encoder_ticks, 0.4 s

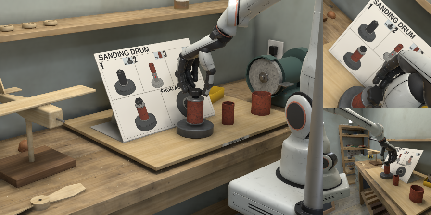R joints 15 -11 127 19 39 -57, 529 -43 177, 0 0 -100, 98 20 0, 52, tips 21 30 176, 29 103 178, 5 103 178, -18 103 172, -39 107 155. Torso joints 517. Base. Camera -655 1157 660, 71 -63 -31, -66 -75 0
2219,1920,3495,2267,2496,1398,52,21,30,176,29,103,178,5,103,178,-18,103,172,-39,107,155,517,0,0,2048

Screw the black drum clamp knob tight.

2290,2012,3405,2341,2738,923,52,21,30,176,29,103,178,5,103,178,-18,103,172,-39,107,155,517,0,0,2048
